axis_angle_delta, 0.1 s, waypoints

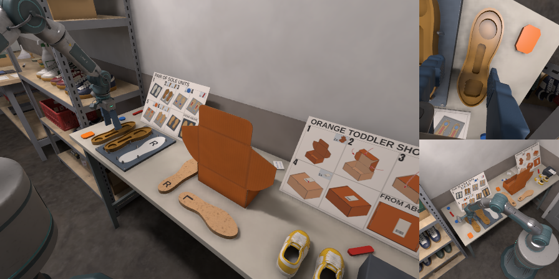R 655 132 66, 1 11 -99, 27 96 11, 79. Base. Camera -75 -730 613, 78 31 -54, 37 -93 1

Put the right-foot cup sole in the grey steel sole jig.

position: 0.4 1.2 -1.0; rotation: 0.85 -0.52 -0.12 0.2
base: 0.0 0.0 0.0
